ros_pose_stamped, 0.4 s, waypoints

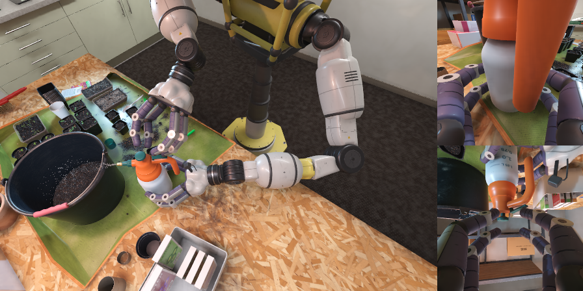R 863 286 292, 79 31 -53, -36 93 1, 50, tips 29 -38 235, 29 37 234, -29 38 234, -29 -38 235. L 919 279 61, 79 -59 -19, -60 -80 0, 100, tips 30 64 234, 29 -61 234, -29 -64 234, -29 66 234. Camera 925 783 896, -32 -48 -82, -79 62 -5
right_pose: {position: {x: 0.8629, y: 0.2858, z: 0.2921}, orientation: {x: -0.156, y: 0.861, z: 0.092, w: 0.474}}
right_gripper: {position: 0.0498}
right_thumb: {thumb_x: 0.0291, thumb_y: -0.0384, thumb_z: 0.2347}
right_index: {index_x: 0.0295, index_y: 0.0370, index_z: 0.2336}
right_middle: {middle_x: -0.0295, middle_y: 0.0379, middle_z: 0.2342}
right_ring: {ring_x: -0.0295, ring_y: -0.0381, ring_z: 0.2347}
left_pose: {position: {x: 0.9194, y: 0.2789, z: 0.0614}, orientation: {x: 0.731, y: -0.244, z: 0.605, w: 0.199}}
left_gripper: {position: 0.0997}
left_thumb: {thumb_x: 0.0296, thumb_y: 0.0639, thumb_z: 0.2343}
left_index: {index_x: 0.0295, index_y: -0.0614, index_z: 0.2343}
left_middle: {middle_x: -0.0295, middle_y: -0.0644, middle_z: 0.2343}
left_ring: {ring_x: -0.0295, ring_y: 0.0664, ring_z: 0.2344}

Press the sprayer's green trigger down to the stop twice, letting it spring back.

right_pose: {position: {x: 0.8639, y: 0.2841, z: 0.2753}, orientation: {x: -0.161, y: 0.864, z: 0.084, w: 0.470}}
right_gripper: {position: 0.0512}
right_thumb: {thumb_x: 0.0291, thumb_y: -0.0391, thumb_z: 0.2347}
right_index: {index_x: 0.0295, index_y: 0.0383, index_z: 0.2348}
right_middle: {middle_x: -0.0295, middle_y: 0.0381, middle_z: 0.2341}
right_ring: {ring_x: -0.0295, ring_y: -0.0379, ring_z: 0.2348}
left_pose: {position: {x: 0.9190, y: 0.2801, z: 0.0608}, orientation: {x: 0.732, y: -0.243, z: 0.604, w: 0.200}}
left_gripper: {position: 0.0849}
left_thumb: {thumb_x: 0.0295, thumb_y: 0.0396, thumb_z: 0.2309}
left_index: {index_x: 0.0295, index_y: -0.0240, index_z: 0.2269}
left_middle: {middle_x: -0.0295, middle_y: -0.0271, middle_z: 0.2277}
left_ring: {ring_x: -0.0295, ring_y: 0.0298, ring_z: 0.2286}
